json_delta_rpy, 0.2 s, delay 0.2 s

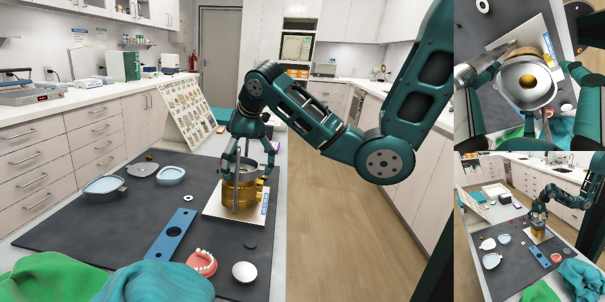R 409 -97 1001, -1 0 -100, -62 78 1, 110, tips 0 -62 153, 55 32 152, -56 32 152. Base. Camera 275 485 1287, 27 -88 -38, -95 -32 5

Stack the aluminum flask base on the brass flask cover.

{"arm": {"position": {"x": -1.0, "y": -0.6, "z": -3.5}, "rotation": {"roll": -0.5, "pitch": 0.0, "yaw": -0.2}, "grip": 0.64}}
